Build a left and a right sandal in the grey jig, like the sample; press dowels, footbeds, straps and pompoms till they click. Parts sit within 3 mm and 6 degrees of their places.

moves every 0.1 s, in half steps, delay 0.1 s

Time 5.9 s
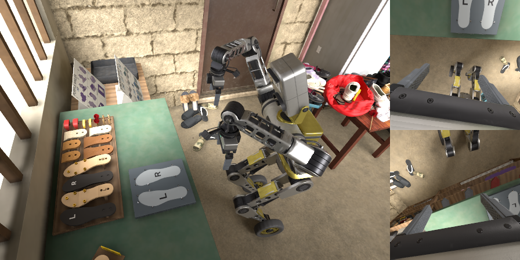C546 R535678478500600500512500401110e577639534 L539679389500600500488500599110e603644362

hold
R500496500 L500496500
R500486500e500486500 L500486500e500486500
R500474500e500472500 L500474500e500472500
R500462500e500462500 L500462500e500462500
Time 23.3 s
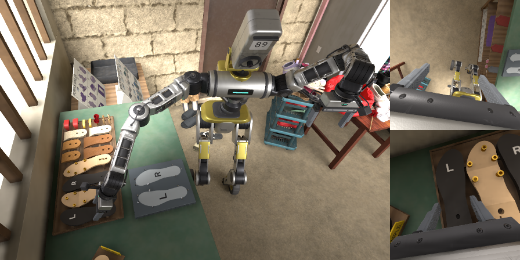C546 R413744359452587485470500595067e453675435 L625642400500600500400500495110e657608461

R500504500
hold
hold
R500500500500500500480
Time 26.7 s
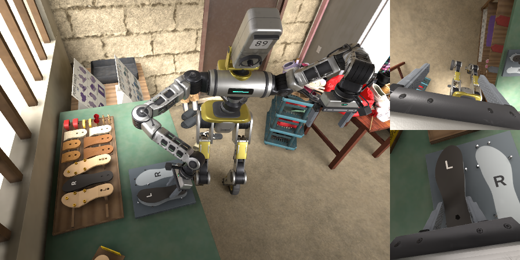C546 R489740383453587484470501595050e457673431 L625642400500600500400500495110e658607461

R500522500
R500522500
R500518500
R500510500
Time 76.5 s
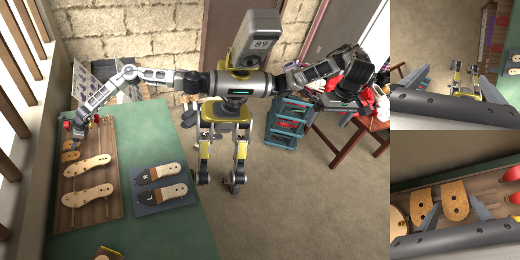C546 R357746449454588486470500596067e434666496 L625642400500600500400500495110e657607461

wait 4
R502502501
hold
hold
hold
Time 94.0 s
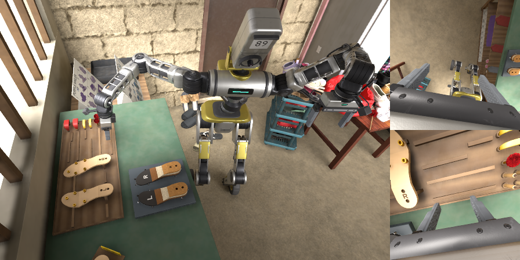C546 R402730458491600497470500595067e442664520 L625642400500600500400500495110e657607461

R471502604504500493500e528498542
R474504603504500493500e528498537
R477510601504500493500e524502533
R483516586503500495500
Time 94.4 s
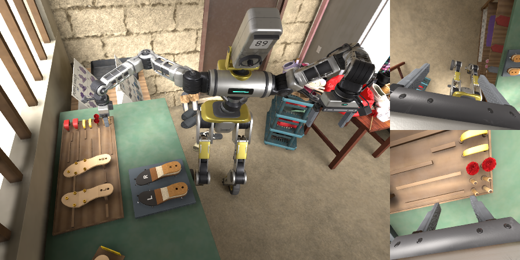C546 R396731481498600499470500595067e448664530 L625642400500600500400500495110e657607461

R489522560502500496500
R494520533
hold
hold
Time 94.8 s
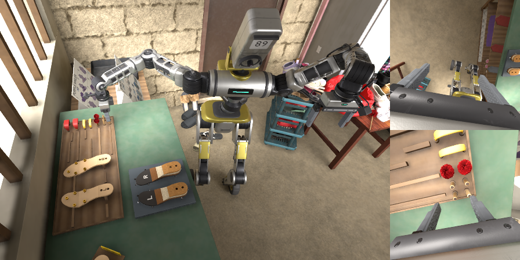C546 R394735493500600500470500595067e451665533 L625642400500600500400500495110e657607461

hold
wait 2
R498498499
hold
hold
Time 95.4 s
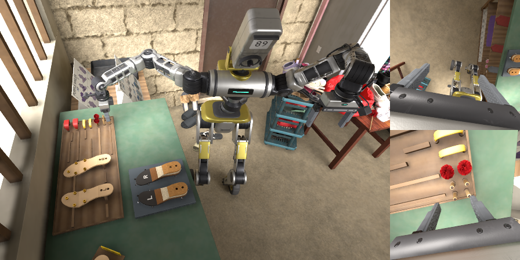C546 R393735493500600500470500595067e451665533 L625642400500600500400500495110e657607461

hold
R500514500500500500460
R500526500500500500460
R499528502500500500460
R500522500500500500483
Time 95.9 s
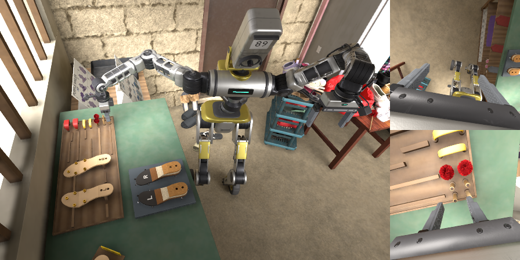C546 R393738493500600500470500595036e451666533 L625642400500600500400500495110e657607461

hold
R500502500
hold
hold
hold
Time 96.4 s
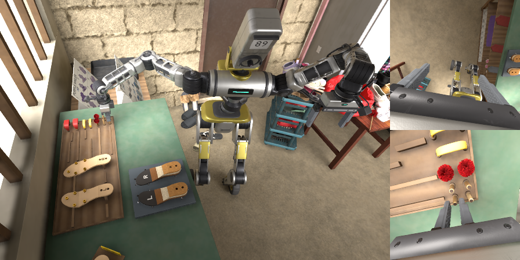C546 R393740493500600500470500595019e450667533 L625642400500600500400500495110e657607461

hold
R500500500500500500481
hold
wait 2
R500494500
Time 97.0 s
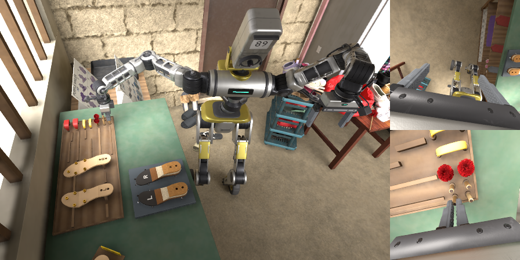C546 R393740493500600500470500595008e451667533 L625642400500600500400500495110e657607461

R500480500
R504468488e503494504
R511462470
R520464443
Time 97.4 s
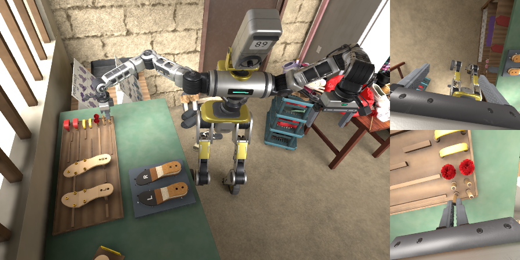C546 R394735491500600500470500595007e451665533 L625642400500600500400500495110e657607461

R530472416
R539480403e475496469
R544486401e476500467
R550490404e475498462
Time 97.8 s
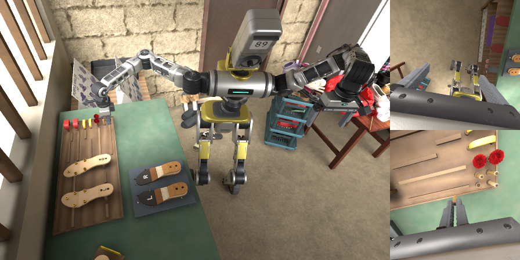C546 R401729472500600500470500595007e447663528 L625642400500600500400500495110e657607461

R555492407e473500457
R559492409e475504458
R564492411
R570492417
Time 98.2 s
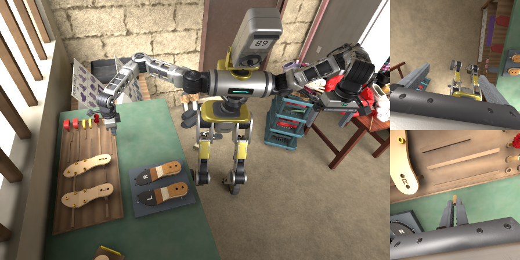C546 R414728452500600500470500595007e442663519 L625642400500600500400500495110e657607461

R576492422
R580492429
R584492433e482506448
R589494438e483510442
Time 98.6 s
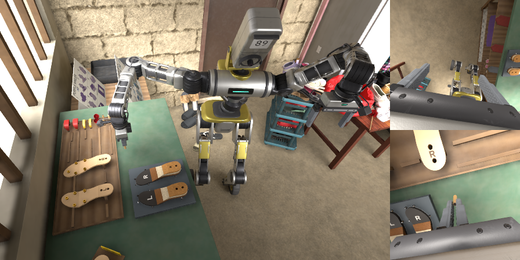C546 R432726435499600500470499595007e437662508 L625642400500600500400500495110e657607461

R591492441500498500500e487506439
R594492449e488504435
R597492456
R602492460
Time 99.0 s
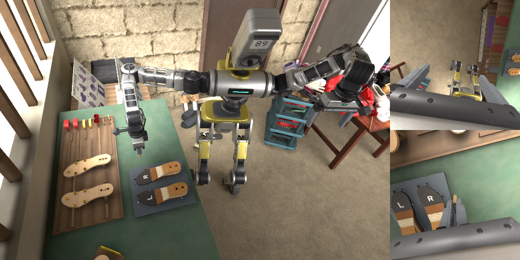C546 R452724423499600500469499595007e434664494 L625642400500600500400500495110e657607461

R603494466
R603498470
R602502476
R588510482
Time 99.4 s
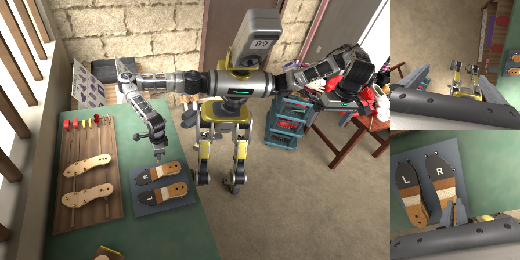C546 R476723416499600500469499595007e434664476 L625642400500600500400500495110e657607461

R560518488
R534516495
R512508499
hold
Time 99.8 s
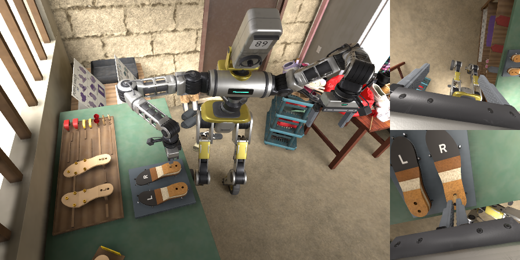C546 R487726414499600500469499595007e436666464 L625642400500600500400500495110e657607461

hold
R500500500
R500502500
R500506500498500499500
R498510499
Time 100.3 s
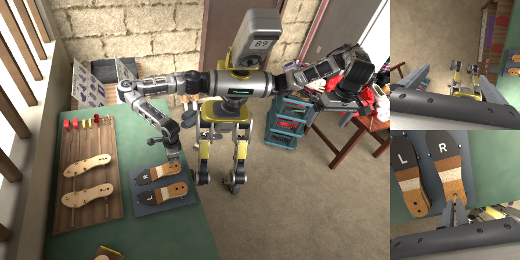C546 R487726414499600500469500595007e436666464 L625642400500600500400500495110e657607461

R497512501
R500512500
R502514501
R500514500
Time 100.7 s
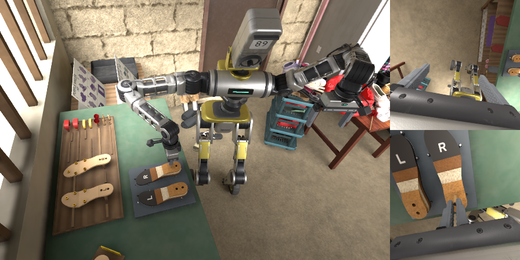C546 R487729414500600500469500595007e436666465 L625642400500600500400500495110e657607461

hold
hold
hold
hold
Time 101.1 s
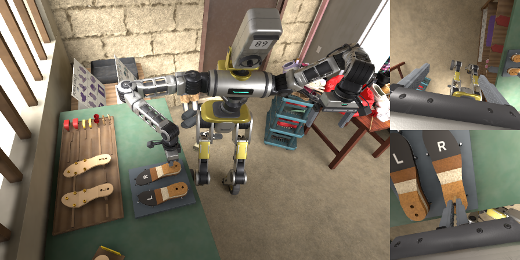C546 R487731414500600500469500595007e436667464 L625642400500600500400500495110e657607461

hold
R500514500
R500528500
R500532500
R500526500
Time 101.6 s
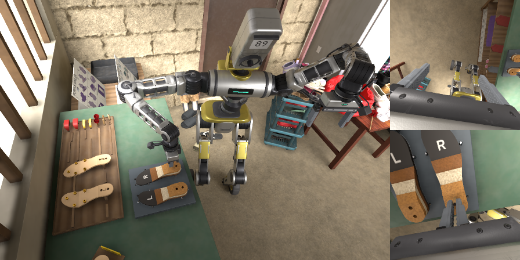C546 R487733414500600500469500595007e436667464 L625642400500600500400500495110e657607461

R500520500
R500504500
hold
R500500500
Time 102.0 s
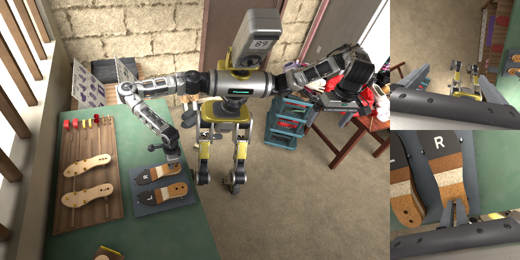C546 R487737414500600500469500595007e436668463 L625642400500600500400500495110e657607461

R500500500500500500510
hold
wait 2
R500498500
R500490500
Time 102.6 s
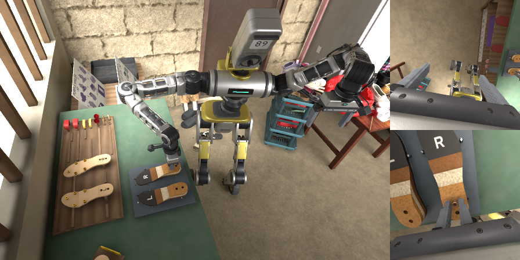C546 R487737414500600500469500595017e436668464 L625642400500600500400500495110e657607461

R500482500
R500486500
R500496500
hold
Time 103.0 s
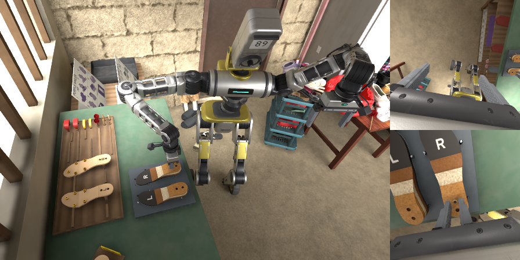C546 R487734414500600499469501595017e436667464 L625642400500600500400500495110e657607461

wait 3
R502502501
Re499494497
hold
R500498500
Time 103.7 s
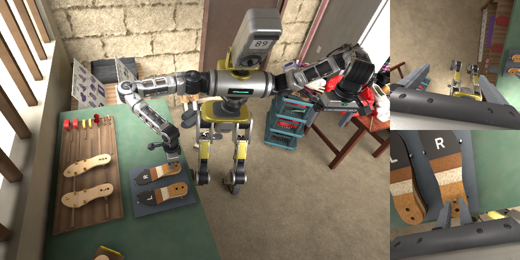C546 R487735414500600500469500595017e436667464 L625642400500600500400500495110e657607461

hold
R500500500500500500483
hold
hold
